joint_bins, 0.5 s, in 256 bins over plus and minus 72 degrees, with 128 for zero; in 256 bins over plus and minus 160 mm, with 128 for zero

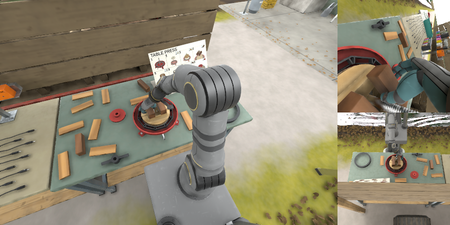R joints 7 14 9 122 50 37 -136, 448 84 159, 34 -13 -93, 0 99 -14, 42, tips 12 12 105, 20 67 106, 5 67 106. Torso joints 586. Base. Camera 7 134 747, 54 -20 -82, -34 -94 0

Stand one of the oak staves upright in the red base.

127 118 127 130 123 134 136 134 129 129 128 128 127 128 128 127 127 128 128 128 128
